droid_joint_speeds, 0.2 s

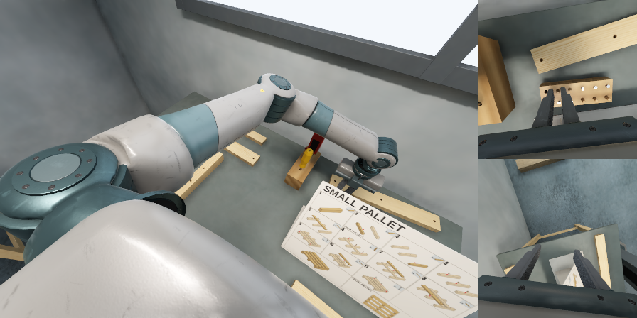R joints 109 90 -107 117 -89 92 -38, 423 -543 278, 0 0 -100, -91 40 0, 76. L joints 78 3 -104 76 81 -73 76, 599 -78 64, 0 0 -100, 0 -100 0, 16. Torso joints 770. Base. Head 37 54. Camera 113 41 726, 47 36 -81, 61 -80 0

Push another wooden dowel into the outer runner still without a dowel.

[0.00, 0.00, 0.00, 0.00, 0.00, 0.00, 0.00, 0.40, -0.02, -0.01, 0.00, -0.02, -0.01, 0.01, -0.01, 0.87, 0.000, 0.000, 0.000, 0.00, 0.00, 0.00]
